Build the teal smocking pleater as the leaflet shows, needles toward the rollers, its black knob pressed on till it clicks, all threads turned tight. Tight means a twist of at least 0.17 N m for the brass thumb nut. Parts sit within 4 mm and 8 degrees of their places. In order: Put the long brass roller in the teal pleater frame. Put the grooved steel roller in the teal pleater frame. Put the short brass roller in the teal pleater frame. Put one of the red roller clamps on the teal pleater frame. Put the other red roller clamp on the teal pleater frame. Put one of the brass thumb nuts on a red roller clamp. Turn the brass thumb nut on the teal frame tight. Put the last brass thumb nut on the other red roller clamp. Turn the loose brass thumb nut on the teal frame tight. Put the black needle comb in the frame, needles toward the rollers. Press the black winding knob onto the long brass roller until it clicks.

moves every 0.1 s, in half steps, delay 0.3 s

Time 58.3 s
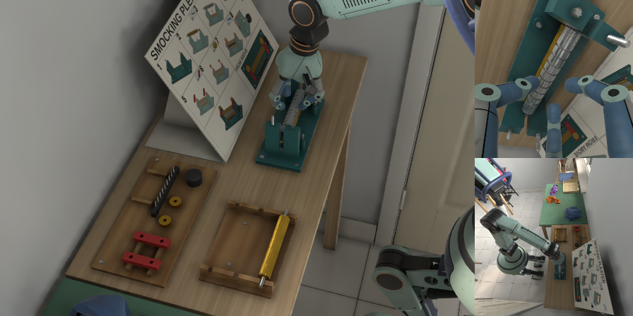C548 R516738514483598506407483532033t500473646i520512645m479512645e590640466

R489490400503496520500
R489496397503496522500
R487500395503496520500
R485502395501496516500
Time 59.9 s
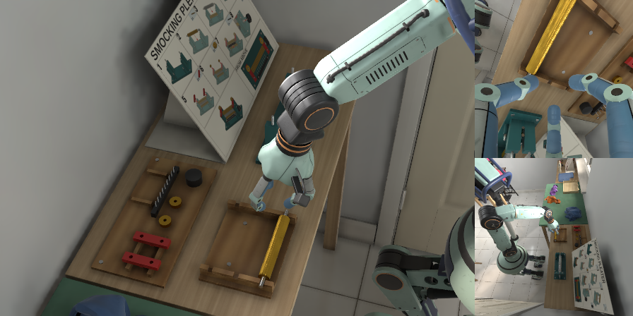C548 R505733438480598506406479529042t500470646i525515647m475515647e593639460

R500522500
hold
hold
hold
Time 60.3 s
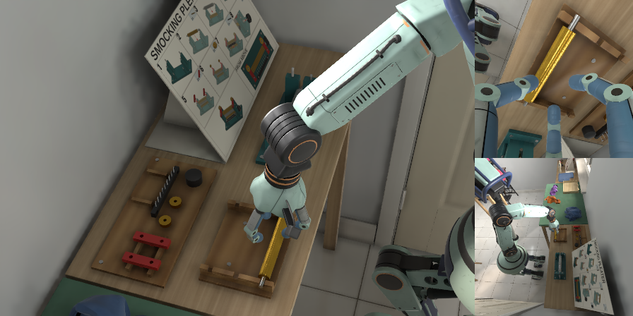C548 R503743430487599505405486529042t500470646i525515647m475515647e584642456

R502516500
R502534500
R500542500
R500540502
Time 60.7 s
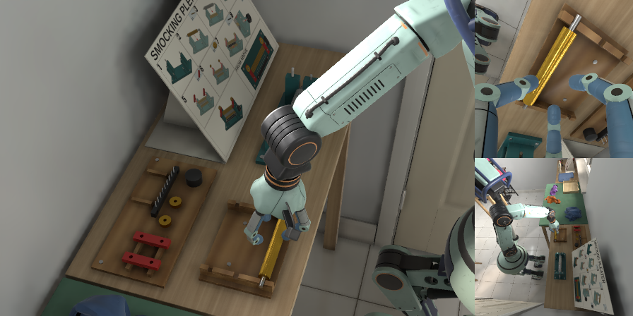C548 R503744431486599504406486529042t500470646i525515647m475515647e583642456

R500538502
R500532500
R500520500
hold
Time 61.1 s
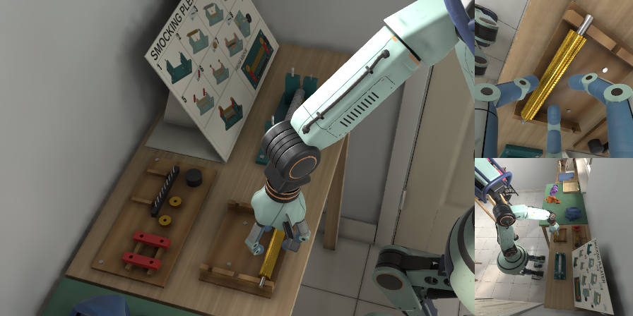C548 R504752431487599504406486530042t500470646i525515647m475515647e580643455

hold
hold
Rt500509501i493496502m507496502
hold
Rt500507500i492495501m508495501
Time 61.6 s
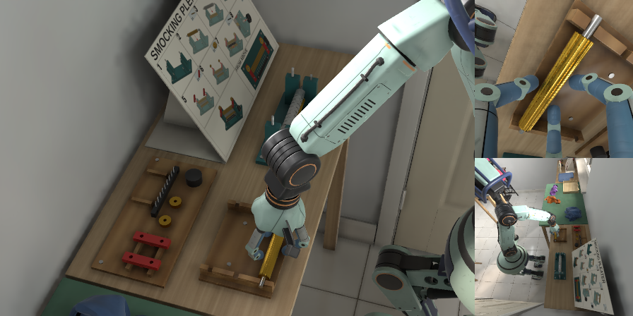C548 R503756431486599504405486529042t500470646i525515647m475515647e578644454

R500500500t500506498i489494498m511494498
Rt500508497i488493497m511493497
Rt500510495i488492496m511492496
Rt500513495i488490495m511491496
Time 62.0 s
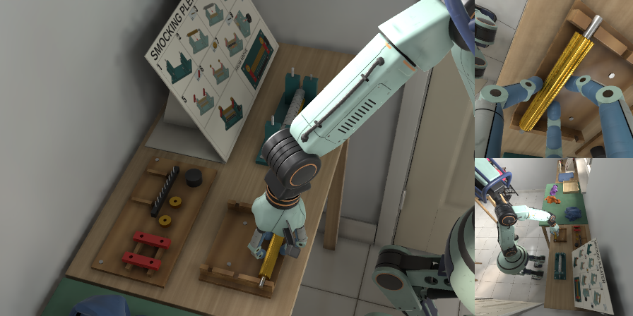C548 R504756431486599504405486529030t500476648i520511649m481511649e578644454

Rt500515493i489489494m510489495
Rt500517493i492489495m508489496
Rt500519492i495489496m505490496
hold
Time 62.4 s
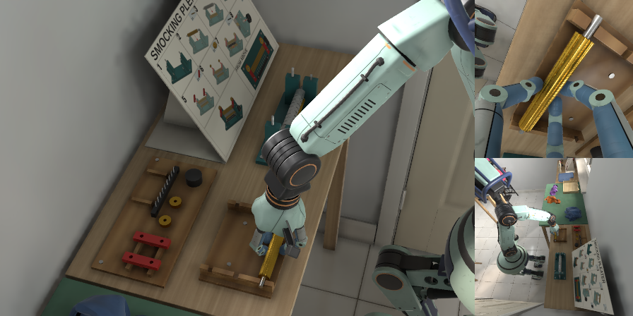C548 R503756431486599504405486529019t500477647i511509648m489509648e578644454

hold
R500482500
R500462500
R500442502
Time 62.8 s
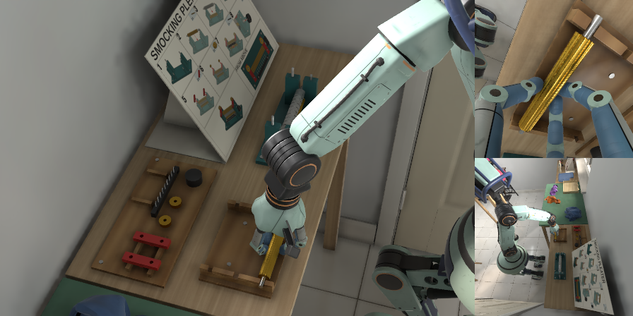C548 R504756431486599504406486529017t500477647i510509648m490509648e578644454

R501428508
R503426522500500506500
R509434540501500510500
R513446567503498516500
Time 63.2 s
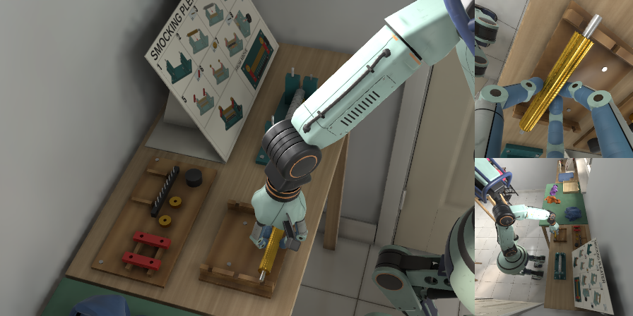C548 R504749431486599504406486529017t500477647i510509648m490509648e581643455

R516458589503498522500
R517466601504500524500
R519470605503500522500
R519476605503500518500
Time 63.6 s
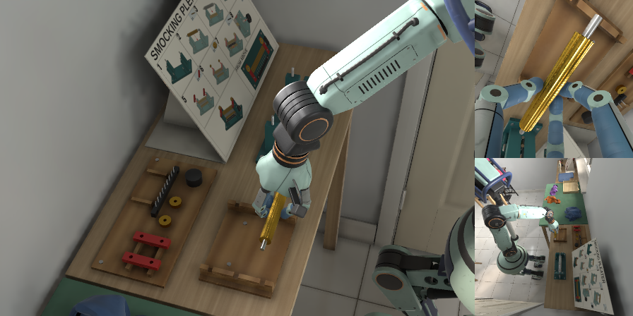C548 R505735440479598505407478529017t500477647i510509648m490509648e594639460

R517480609503500514500
R515484609502500506500
R516486611502500498500
R515490609501502490500
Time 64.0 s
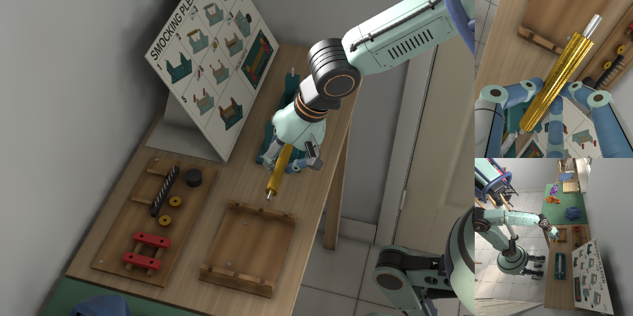C548 R508729462463593506411463528017t500477647i510509648m490509648e610636461

R516494611501502482500
R514498611499502478500
R513502607498502476500
R512512591501502478500
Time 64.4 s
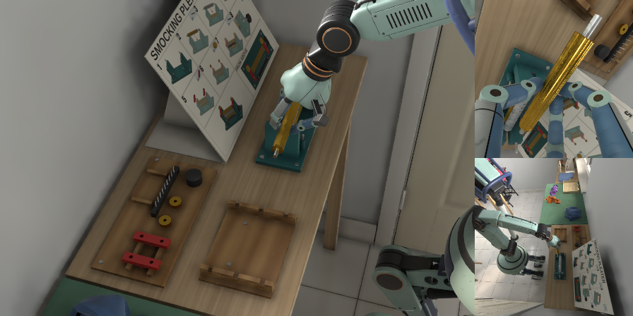C548 R512727486463593507411463527017t500477647i510509648m490509648e611636456

R509524574501502482500
R505534542
R501534516500500496500
R502522500
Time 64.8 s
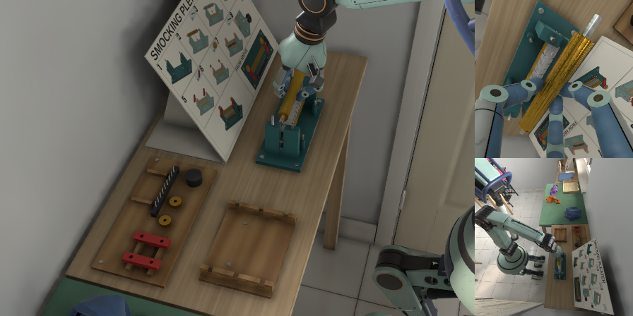C548 R516728508479598506407478528017t500477647i510509648m490509648e598638461

hold
hold
hold
R498504502502502500500
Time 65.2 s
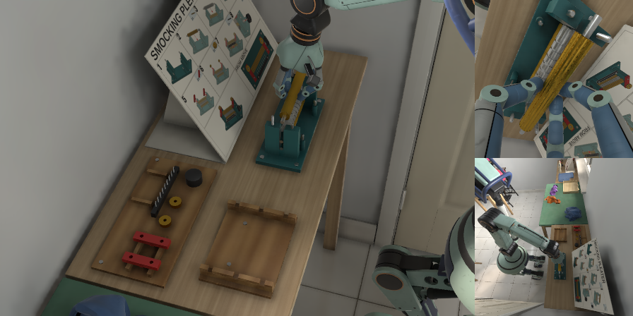C548 R516734514483598505406482529017t500477647i510509648m490509648e592639464

R496510502
R498514500
R500516500
R500518500
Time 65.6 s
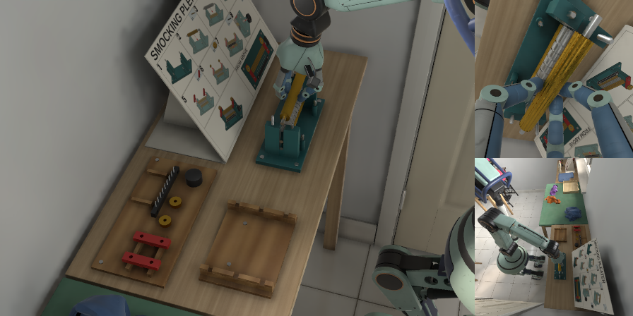C548 R516735514483598506406482529017t500477647i510509648m490509648e592639464

R500518500
R502516500
R500514500
R500508500
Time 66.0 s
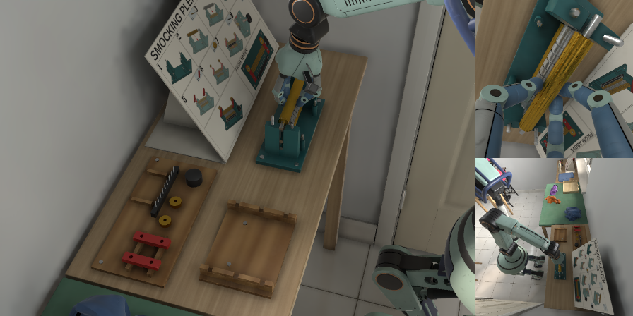C548 R516739514483598506406482529017t500477647i510509648m490509648e590640466

hold
hold
hold
Rt500486499i503502500m497502500
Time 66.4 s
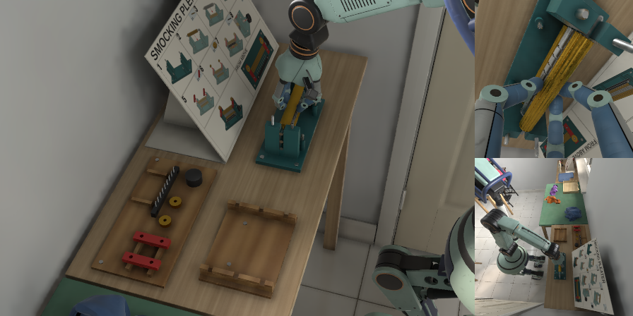C548 R516742514483598506406482529017t500477647i510509648m490509648e589640466

Rt500489497i504503500m496502500
Rt500491496i506503500m495503500
R500502500t500489499i503502500m497502500
R500502500t500495502i501499500m499499500
Rt500498502i500498499m500498499
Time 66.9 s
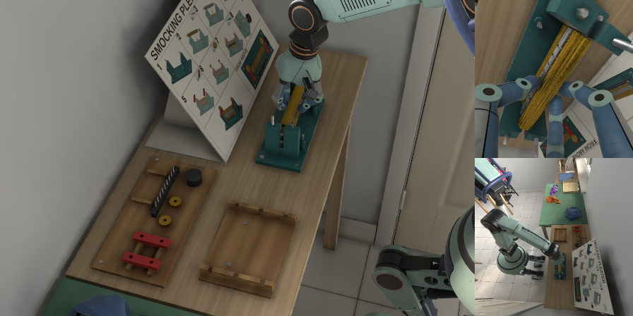C548 R516742514483598506406482529024t500469646i511510648m489510648e589640466

Rt500503502i500497499
Rm500498499
hold
Ri501498499m499499500
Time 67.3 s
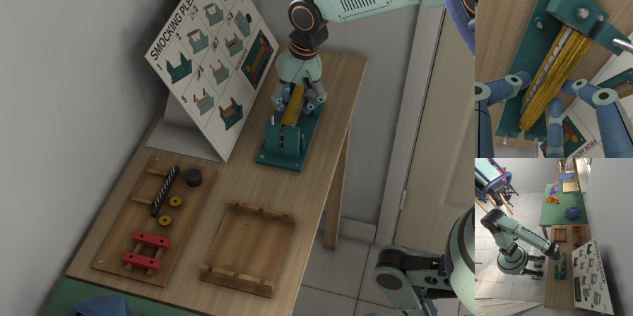C548 R516742514483598506406482529033t500461646i514511648m486510648e589640466

Rm499498500
Ri502498499
R500498500m498498499
R502484500i501497500m498498499
R502466500m498498499
R500446498i499499501m500499500
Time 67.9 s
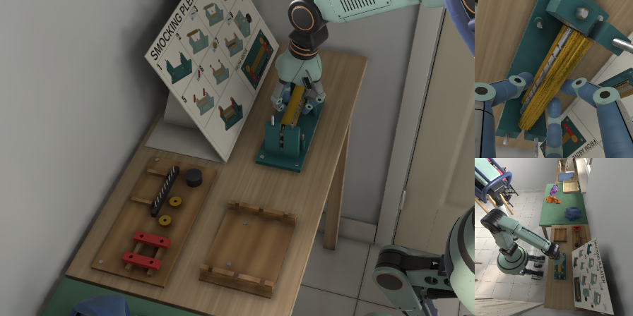C548 R516742514483598506406482529031t500464647i515509646m485509647e589640466

R496436496500498500500i499501501m501501501
R485442483502490504500i499502500
R472456468506480506500m501501500
R461474455511472507500
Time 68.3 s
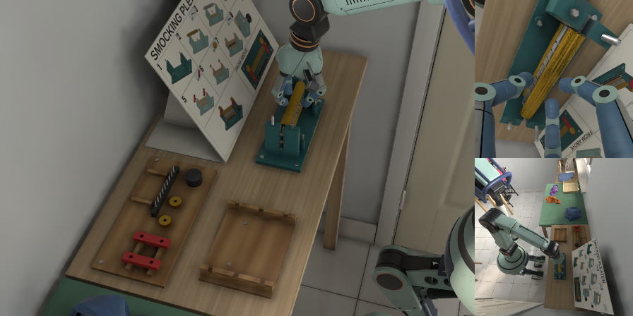C548 R516736514483598506406482529031t500464647i516506647m484507646e592640465

R459490451513468509500
R456496449513466511500
R456496447513464511500
R456496447513466511500
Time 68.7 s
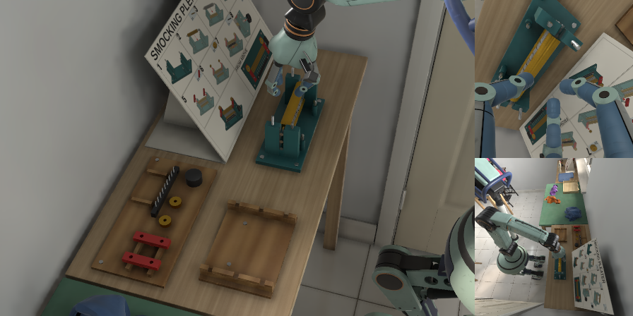C548 R510726507479597509404478516030t500464647i515508647m485508647e596638462

R456496449513466511500
R456496449513466511500
R454498447511466511500
R452500443511466509500
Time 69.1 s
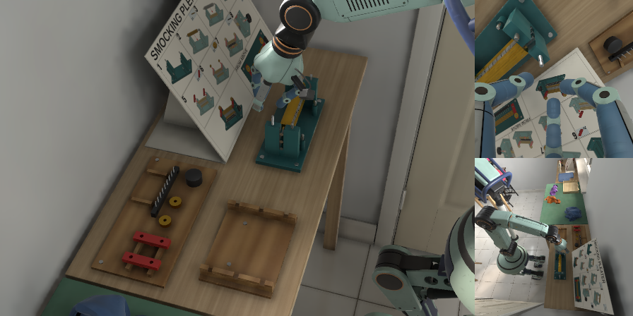C548 R501725496469594512405470489030t500464647i515508647m485508646e597638461

R452500443513466507500
R450502441512464503500
R446502438510464501500
R442504436510464499500
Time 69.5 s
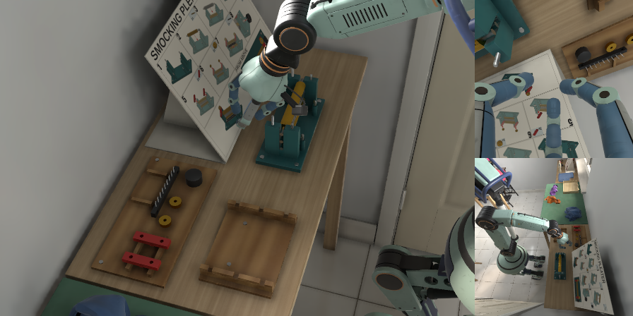C548 R491724485459591511414466462030t500464647i515508647m485508646e596638461

R441508434510464497500
R439510434510466493500
R437512430509466489500
R437514430509468487500
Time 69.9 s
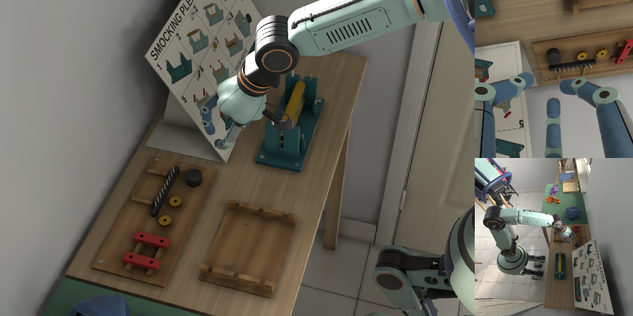C548 R479724471456589508427470438030t500464647i515508647m485508646e588640462

R435516428509468483500
R435518428511468481500
R435518428511468481500
R435522428509470483500
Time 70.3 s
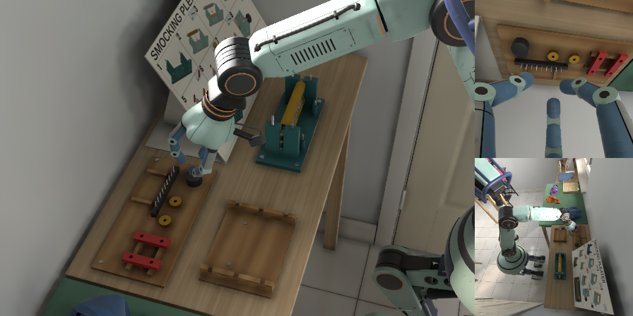C548 R466727456462592505443481420031t500464647i515508647m485508646e573647459

R439530434509472485500
R457550451507480487500
R474566472504488494500
R489560487
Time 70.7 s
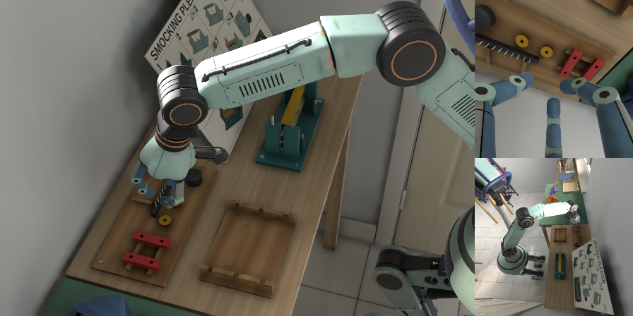C548 R452731441474597505462494408031t500464647i515508647m485508646e553661452

R496544496500498500500
R500522500
hold
hold
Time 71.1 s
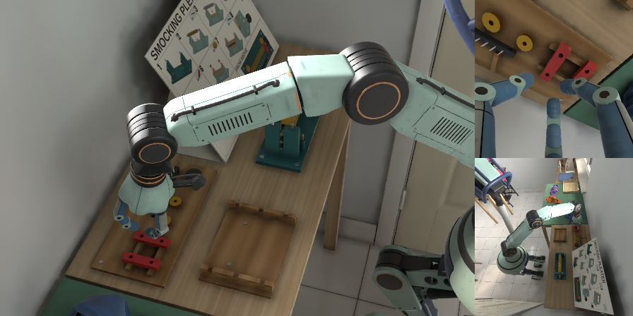C548 R446743434480598506472500404031t500464647i515508647m485508646e543673447

hold
R498512500500502502500
R496526498
R498532498500502502500
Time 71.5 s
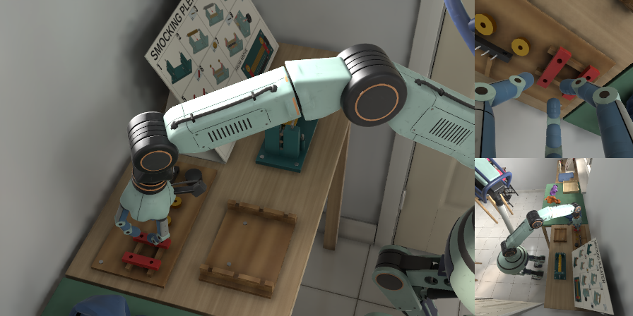C548 R446746434480598506472500404031t500464647i515508647m485508646e542674447

R500534498500502502500
R500530500
R500526500
R500516500
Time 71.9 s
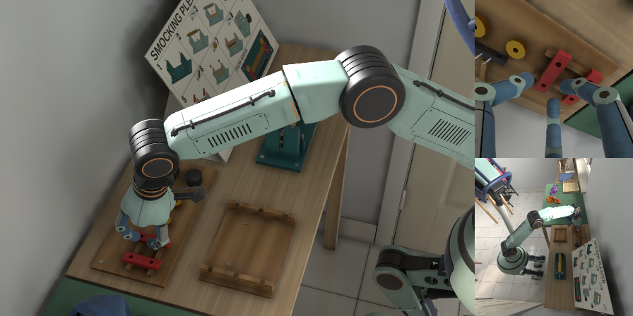C548 R445750433479598506471500404031t500464647i515508647m485508646e542674447

hold
hold
Rt500508500m504498500
Rt500506501i496498500
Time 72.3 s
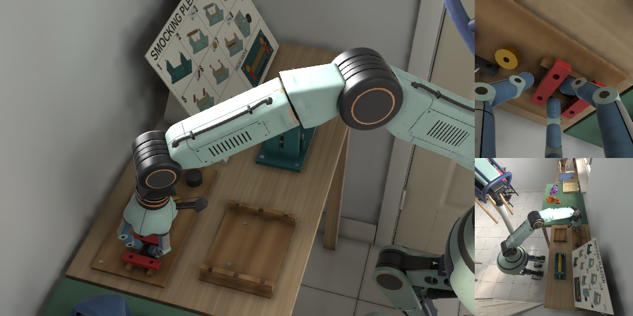C548 R445755433479597506470500405030t500464647i514508646m485508646e541675447

Rt500507500
Rt500508500m504499500
Rt500508499m504499500
Rt500506499m504499500
Rt500508498m505498499
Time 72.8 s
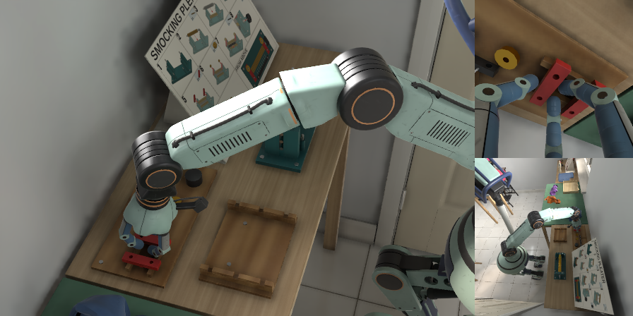C548 R445755433479597506470500405022t500471648i512507646m488506646e541675447

Rt500510498i499499500m504497499
Rt500510497m503497499
Rt500511496m502496499
Rt500511495
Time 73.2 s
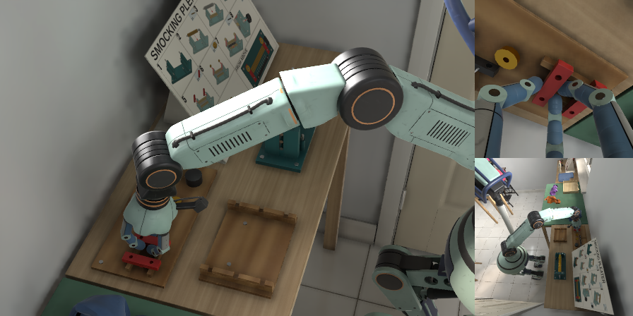C548 R445755433479597506470500405016t500476647i511507647m491507647e541675447

hold
R500500500
R500486500
R500470500
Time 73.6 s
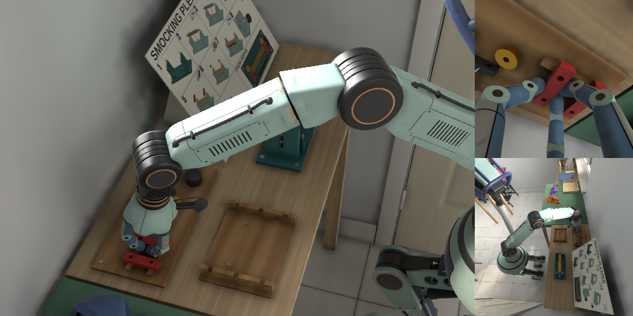C548 R445755433479597506470500405015t500479647i511509647m492509648e541675447

R500452502
R504440506500500502500
R515436513500498504500
R526438522500496506500
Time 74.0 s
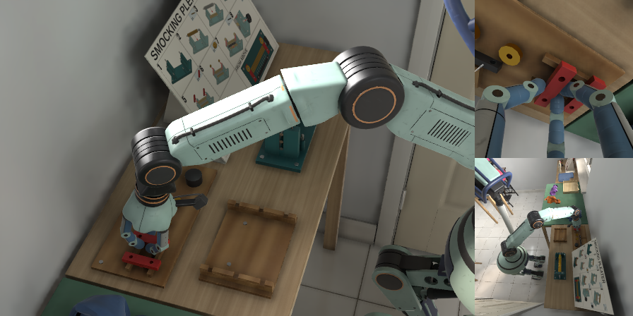C548 R445752433479597506470500405015t500480647i511510648m492510648e542674447

R543450539501494512500
R560460552503494516500
R572466561503492518500
R575472565501492518500
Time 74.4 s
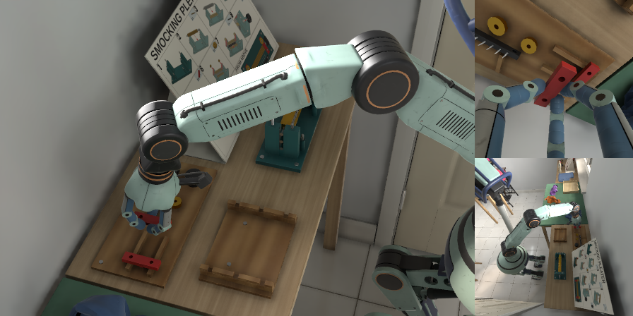C548 R448739436475597506472499404015t500480647i511510648m492510648e548667449

R575476569501492518500
R577480569501494514500
R575482567501496508500
R575484567
